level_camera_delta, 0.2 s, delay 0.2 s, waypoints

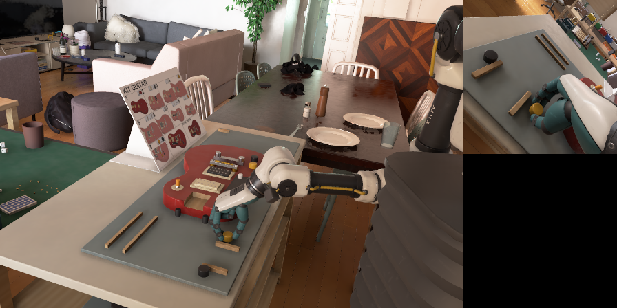R 41 578 833, 0 100 1, -100 0 5, 18, tips 14 29 124, 24 61 126, 6 62 125, -10 40 64, -21 39 57. Base. Camera 604, 3 40 92, 100 -9 0

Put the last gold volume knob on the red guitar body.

R500460510500500500485t502509498i499494498m500498499r500500496l501500497 B501500500
